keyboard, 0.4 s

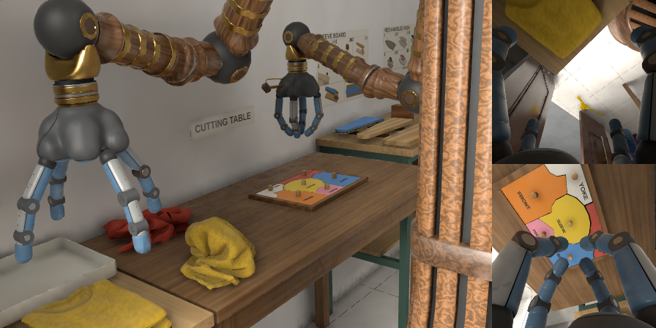R 143 327 1565, -1 100 2, 32 -2 95, 31, tips 0 -25 178, 26 0 179, 0 26 179, -26 0 179. L -239 273 718, 0 100 0, 66 0 75, 195, tips 0 110 179, 110 0 179, 0 -110 179, -110 0 179. Base. Camera 514, -2 26 97, 100 6 0

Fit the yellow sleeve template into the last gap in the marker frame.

R> d9 r26 s4 k1 l1
